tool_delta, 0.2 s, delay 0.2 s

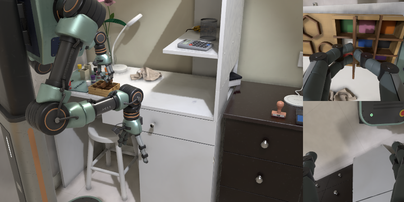R -84 699 1029, 0 100 0, -64 0 77, 126, tips 0 -75 146, 12 74 147, -12 74 147. L -256 634 1619, 12 99 -2, -88 12 46, 0, tips 0 8 144, 12 -7 146, -12 -6 146. Base. Camera 1462, -1 43 90, 100 2 0

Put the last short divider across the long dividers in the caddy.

R500500500 L503502512500492501500t500474484i500521489m500522488 B500500500
